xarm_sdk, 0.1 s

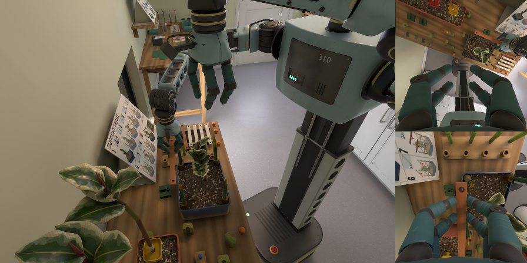R 529 -205 249, 0 -1 -100, -94 34 0, 12, tips 18 -13 130, 19 14 131, -19 14 131, -19 -13 131. L 484 39 595, 0 0 -100, 0 -100 0, 30, tips 19 23 131, 19 -23 131, -19 -23 131, -19 23 131. Base. Camera 676 389 834, -31 -69 -65, -89 45 -6
right.set_servo_cartesian([528.9, -204.9, 249.4, -179.9, -0.3, -110.1])
right.set_gripper_position(88)
right.move_thumb(18.4, -13.3, 130.0)
right.move_index(18.6, 14.4, 130.7)
right.move_middle(-18.6, 14.3, 130.9)
right.move_ring(-18.6, -13.4, 130.8)
left.set_servo_cartesian([484.2, 39.1, 594.9, -179.9, 0.1, 0.0])
left.set_gripper_position(228)
left.move_thumb(18.6, 23.1, 131.0)
left.move_index(18.6, -23.1, 131.4)
left.move_middle(-18.6, -23.1, 131.4)
left.move_ring(-18.6, 23.1, 131.4)
base.move(0.0, 0.0, 0.0)

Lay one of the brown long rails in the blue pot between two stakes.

right.set_servo_cartesian([512.4, -198.4, 242.6, -179.6, 0.4, -110.6])
right.set_gripper_position(0)
right.move_thumb(18.3, 3.9, 121.9)
right.move_index(18.6, -15.9, 113.1)
right.move_middle(-18.6, -16.5, 112.1)
right.move_ring(-18.6, 15.8, 113.7)
left.set_servo_cartesian([484.3, 39.1, 594.9, -179.9, 0.1, 0.0])
left.set_gripper_position(227)
left.move_thumb(18.6, 23.1, 130.3)
left.move_index(18.6, -22.8, 131.5)
left.move_middle(-18.6, -22.9, 131.5)
left.move_ring(-18.6, 22.9, 131.5)
